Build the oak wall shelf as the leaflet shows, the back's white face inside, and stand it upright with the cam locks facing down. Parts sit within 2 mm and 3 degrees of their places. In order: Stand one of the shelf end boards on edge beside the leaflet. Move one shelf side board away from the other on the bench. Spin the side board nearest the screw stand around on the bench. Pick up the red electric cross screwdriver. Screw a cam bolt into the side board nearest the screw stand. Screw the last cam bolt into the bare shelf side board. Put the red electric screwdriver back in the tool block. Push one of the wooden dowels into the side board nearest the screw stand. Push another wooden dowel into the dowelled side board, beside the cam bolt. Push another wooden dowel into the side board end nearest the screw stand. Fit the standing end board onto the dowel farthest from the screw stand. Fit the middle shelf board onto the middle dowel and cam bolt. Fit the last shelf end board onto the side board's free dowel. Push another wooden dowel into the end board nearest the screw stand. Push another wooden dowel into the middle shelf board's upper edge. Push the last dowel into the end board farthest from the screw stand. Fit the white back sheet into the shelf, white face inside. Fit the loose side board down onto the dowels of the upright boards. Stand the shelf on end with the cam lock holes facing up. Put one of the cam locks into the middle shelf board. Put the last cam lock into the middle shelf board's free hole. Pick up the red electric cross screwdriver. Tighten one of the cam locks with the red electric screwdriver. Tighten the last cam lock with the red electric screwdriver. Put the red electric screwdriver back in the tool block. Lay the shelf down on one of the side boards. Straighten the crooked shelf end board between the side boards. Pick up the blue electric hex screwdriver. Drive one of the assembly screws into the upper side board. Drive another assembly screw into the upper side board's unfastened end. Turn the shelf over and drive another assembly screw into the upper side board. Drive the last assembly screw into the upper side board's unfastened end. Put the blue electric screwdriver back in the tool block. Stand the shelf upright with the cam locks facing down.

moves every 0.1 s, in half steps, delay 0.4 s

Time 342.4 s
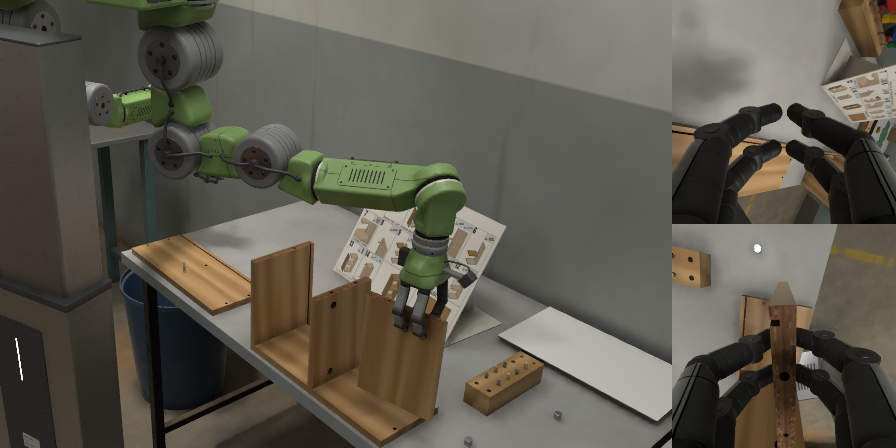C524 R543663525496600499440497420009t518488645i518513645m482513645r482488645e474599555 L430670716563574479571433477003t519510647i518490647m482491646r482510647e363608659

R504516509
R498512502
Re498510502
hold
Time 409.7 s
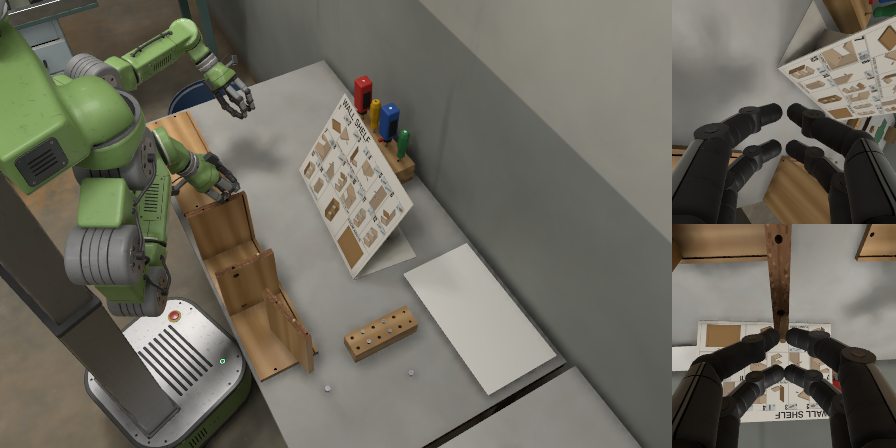C556 R429785474544586527452496588004t518490646i518509646m482507645r482493645e400750382 L431800556557574465563433461003t519510647i518490647m482491646r482510647e352736516

R498506498
R500506498
hold
Ri500499500
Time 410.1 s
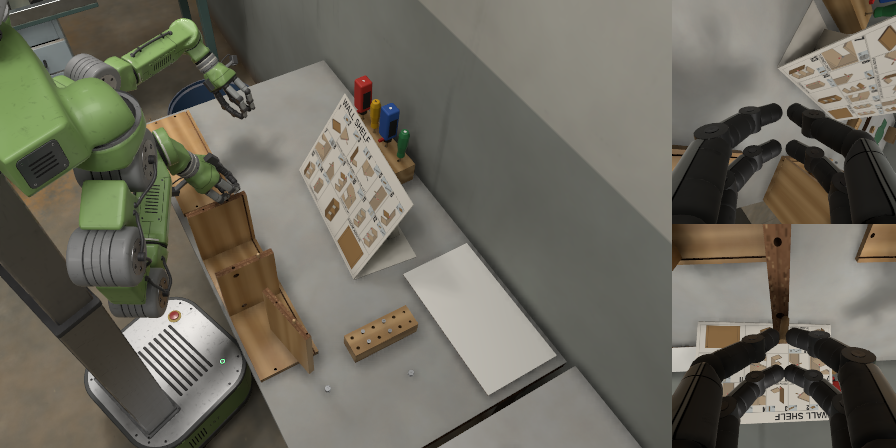C556 R429786474544586527452496588004t518490646i518509646m482507645r482493645e400751382 L431800556557574465563433461003t519510647i518490647m482491646r482510647e352736516

Rt500499501i500502502m500501501r500499501
Rt500502501i500499502m500498501r500502501
Rm500498501
Rt500504501i500496501m500497501r500504501
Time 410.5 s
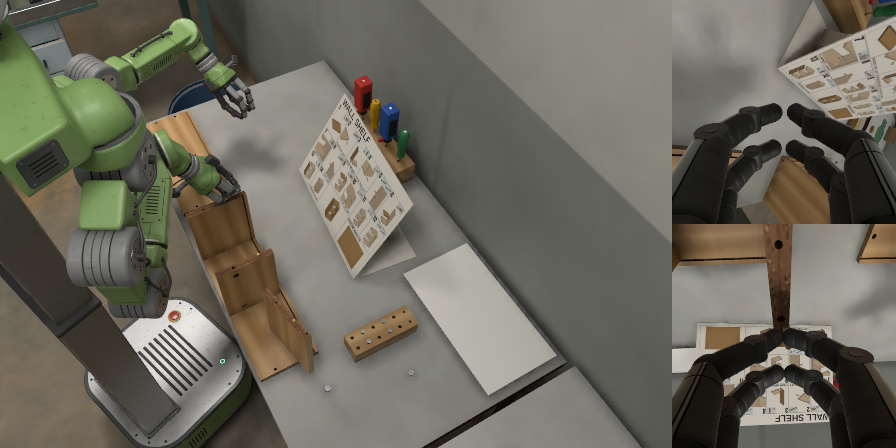C556 R429787474544586527452496588000t518492645i518507644m482507645r482493645e400752382 L431800556557574465563433461003t519510647i518490647m482491646r482510647e352736516

R498500498t500503499i500496498m500496498r500504498
Rt500504498i500493497m500494497r500506497
Rt500505498i500492497m500493497r500507497
hold
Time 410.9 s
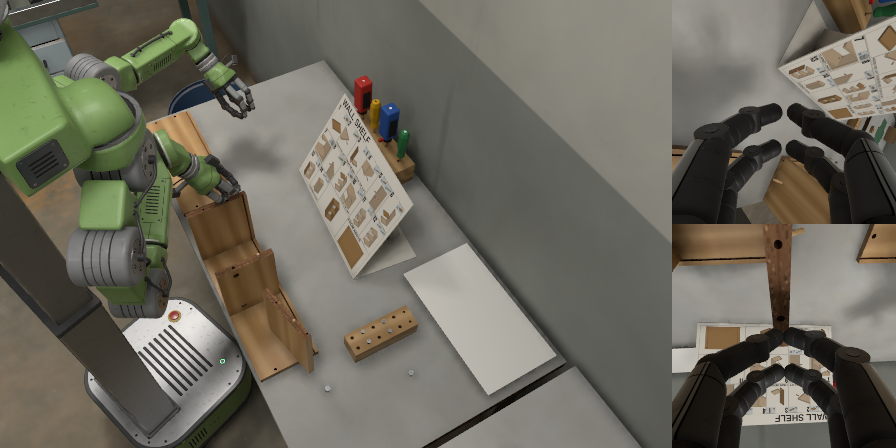C556 R429787474544586527452496588000t518493647i518507647m482507647r482493647e400752382 L431800556557574465563433461003t519510647i518490647m482491646r482510647e352736516

hold
Ri500493497
Rt500504498i500494497m500494498r500506498
hold
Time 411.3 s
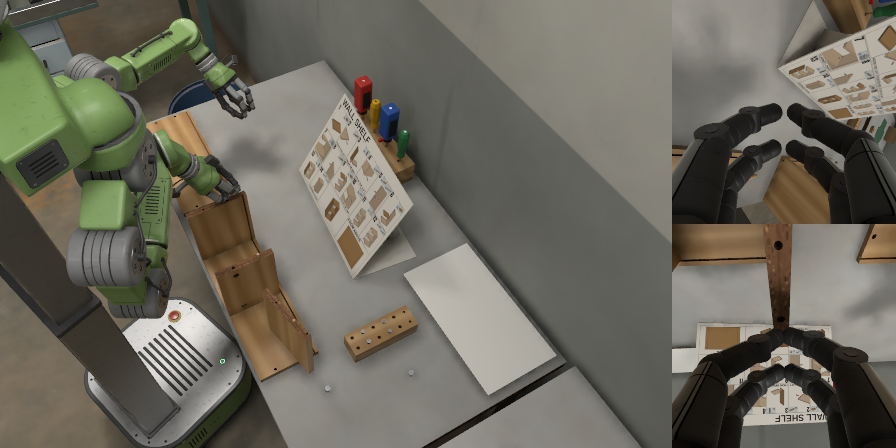C556 R429787474544586527452496588000t518494647i518506647m482506646r482494646e400752382 L431800556557574465563433461003t519510647i518490647m482491646r482510647e352736516

hold
Rr500505497
Rt500503498
Ri500495497m500495497 Lt499504502i500496502m500496502r500504502
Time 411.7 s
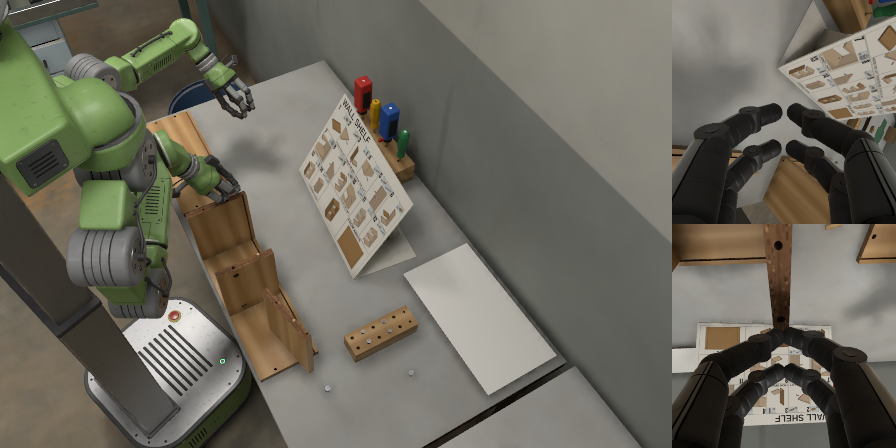C556 R429787474544586527452496588000t518494647i518506647m482506647r482494647e400752382 L431800556557574465563433461003t519510647i518490647m482491646r482510647e352736516

Rr500505498 Lt499521505i500479505m500479505r500520505
Ri500495498 Lt500543505i500462505m500459505r500538505
Ri500495498 Lt500547501i500448500m500455502r500552500
Lt500537496i500459496m500456495r500541496
Ri500495498 Lt500523494i500472494m500471494r500529494
Lt500513496i500486496r500514496
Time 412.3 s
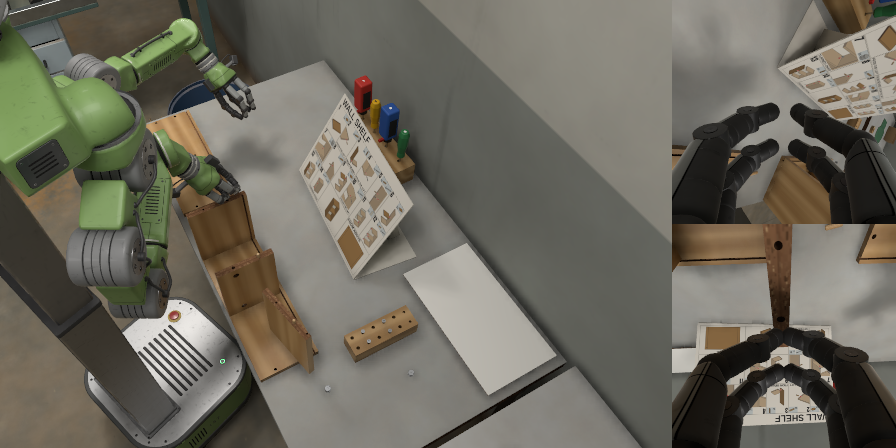C556 R429787474544586527452496588000t518494646i518506646m482506646r482493646e400752382 L431800556557574465563433461016t518517649i518484649m482484649r482516649e352736516

Rm500496498 Lt500507498m500494498
Rt500503498 Lt500504499
Rr500504498
R498494500i500496498e500488500 L498494500502502498500t500495500i500503500m500503500r500497500e502490502
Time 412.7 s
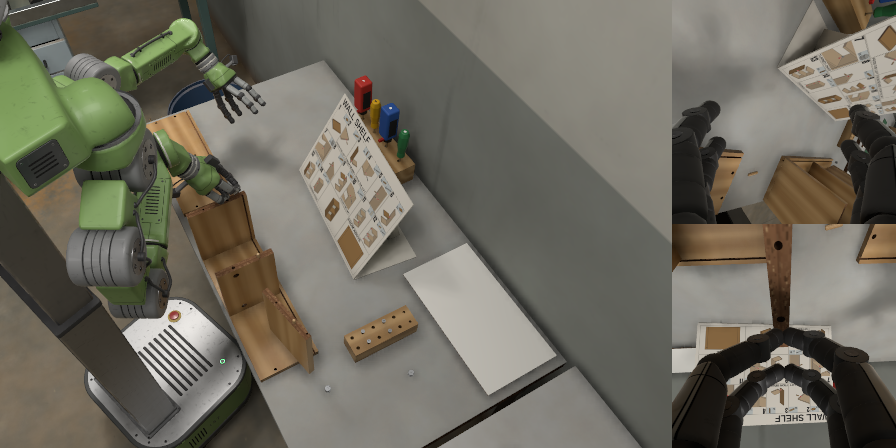C556 R429787474544586527452496588000t518494646i518506647m482506646r482493646e400752382 L431800556557574465563433461119t518568649i518433649m482432649r482567649e352736516

R498472500t500502499 L494480504506510494500t500488500i500509500m500509500r500491500e498494504
R498464500 L492476506508512494500t500488500i500511500m500511500r500489500e498502502
R500478498500502500500 Lt500490499i500510499m500510499r500490499
R500492498 L498494500502502498500t500493500i500510499m500510499r500490499
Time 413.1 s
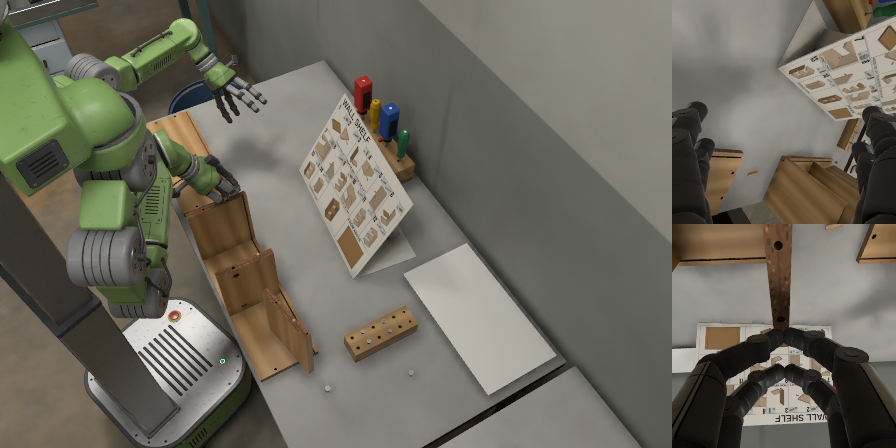C556 R429787474544586527452496588000t518494646i518506647m482506646r482494646e400752382 L431800556557574465563433461126t518576647i518426647m482426647r482574647e352736516

Re498520504 Lt500494500i500510500m500511500r500490500
Lt500495500i500512500m500512500r500489500
Re498514502 Lt500494500i500512500m500512499r500488500
Lt500493500i500511496m500512495r500489496
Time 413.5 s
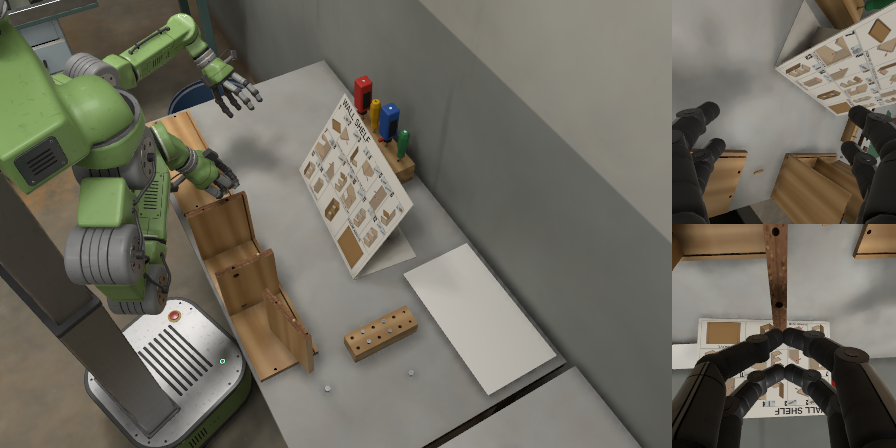C556 R429782474544586527453496588000t518493646i518506646m482506646r482494646e400749383 L430797557557574464558433454108t518562647i518438647m482438647r482562647e351736517

Rm500496498 Lt500492500i500512490m500512489r500488491
Lt500492500i500513485m500513486r500487485
Lt500491495i500511488m500511489r500489488
Lt500491491i500510493m500510494r500490492
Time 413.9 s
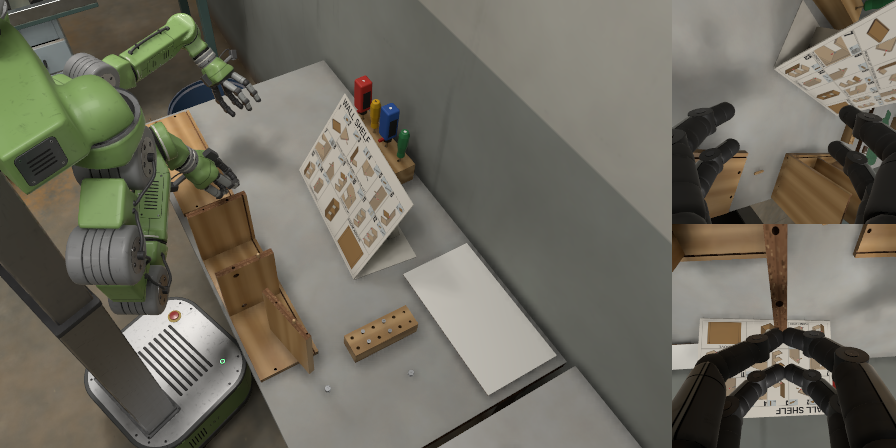C556 R429782474544586527453496588000t518493646i518506646m482506646r482494646e400751383 L430797557557574464558433454086t518554647i518452647m482452646r482549647e351736517

R500496502e498488502 L496492502502504500500t500491488i500510498m500509498r500490497
R506488514r500503498e498486502 L486474514506514500500t500489489i500511500m500511500r500489500e504490516
R516484532e496488510 L476458526508522498500t500490493i500505500m500505500r500495500e504496526
R529488560m500497498 L472454530510528498500t500492496i500505500m500505500r500495500e506492532
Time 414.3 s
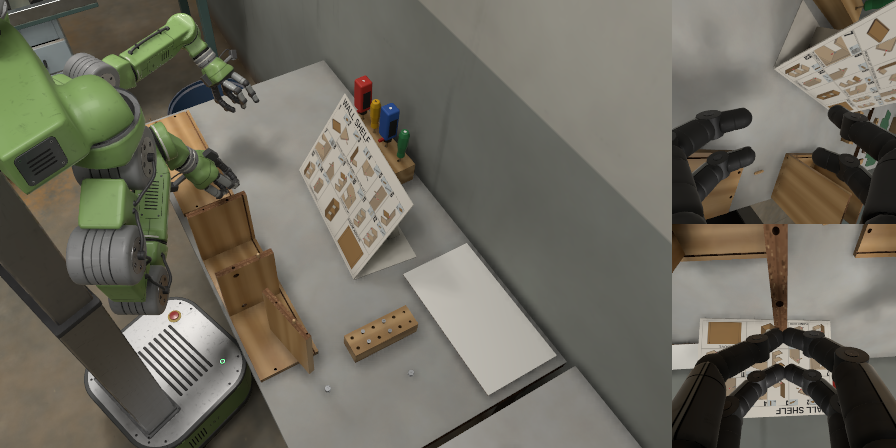C556 R429782474544586527453496588000t518493646i518506646m482506646r482494646e400751383 L430797557557574464558433454059t518543646i518468633m482469632r482532633e351736517

R535488576498500500500 L476454528512532498500t500492499i500504500m500503500r500496500e510480532
R531488564m500497499 L480466520512528498500e508478524
R527486550 L486476510510524496500t500495500
R533478554500500498500 L488474504510526496500t500495500
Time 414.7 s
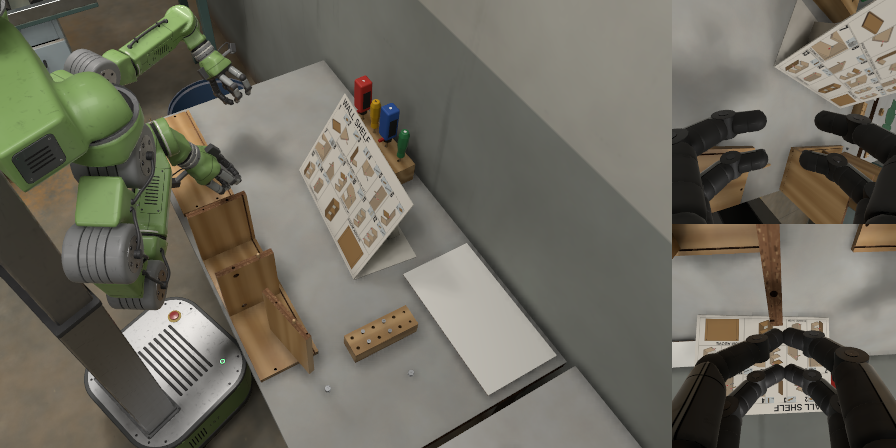C556 R431780477544586528453496588000t518493646i518506646m482506646r482493646e399748386 L427792560554575462553434447034t518529632i518479631m482480631r482521631e352734520

R541470560 L486476502512528496500t500496500
R549462562 L488478504512528496500t500498499i500504498m500504498r500496498
R549462554 L490482504510526494500t500499500i500499500m500500499r500501500
R544468538 L490484502512528494500t500499500i500499500m500499500r500501500
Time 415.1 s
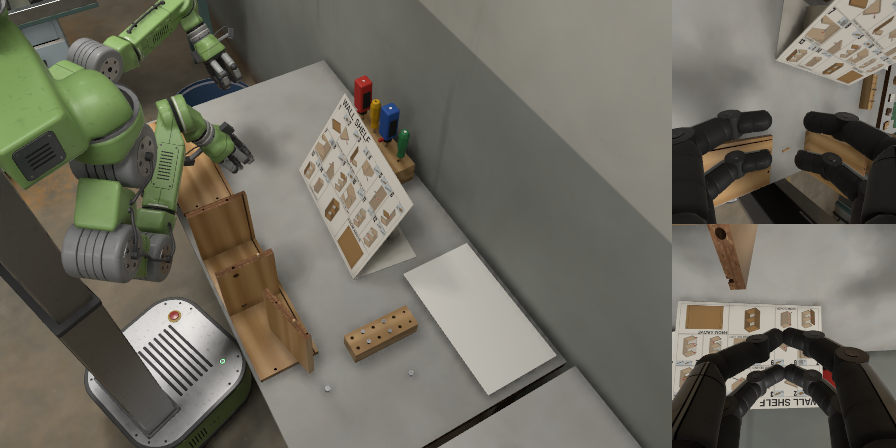C556 R438778492544586526453497588000t518493646i518506646m482506646r482493646e398751403 L423785565548577458539438432022t518521631i518483631m482483631r482517631e353731525

R540470526500500500500 L488486500512530494500
R548464522t500502499 L490484496512530494500m500499501
R556460519 L492486494510528494500
R552462511i500497499 L492488494512530492500
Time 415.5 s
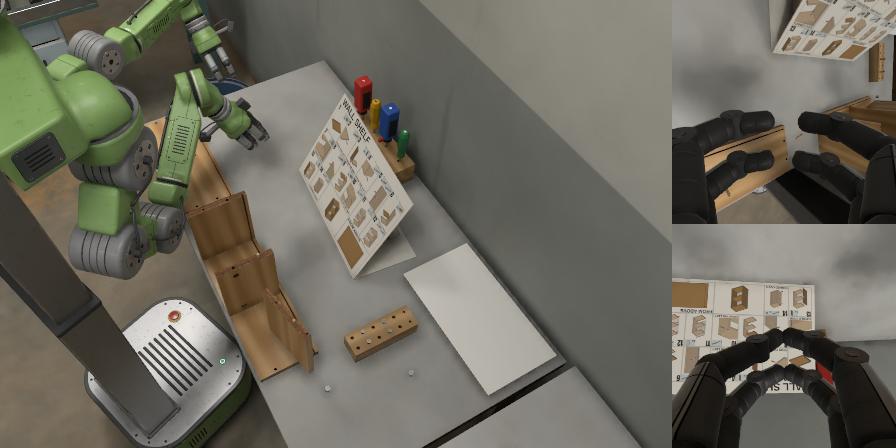C556 R448771504544586526453498588000t518493646i518506646m482506646r482493646e402749420 L420780566542579455521443420017t518518630i518485630m482485630r482515630e355727527

R550466503502498500500 L492492494512532492500
R564456499 L492492492512532492500
R576450495 L492492490510532492500
R568454489502500502500 L494494490510532492500
